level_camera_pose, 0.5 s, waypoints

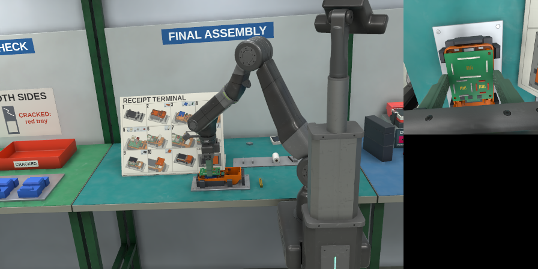R -24 771 1616, 0 100 0, 7 0 100, 67. Base. Camera 840, -3 36 93, 100 7 0
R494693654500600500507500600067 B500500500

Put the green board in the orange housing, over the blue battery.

R494694654501600500507500600063
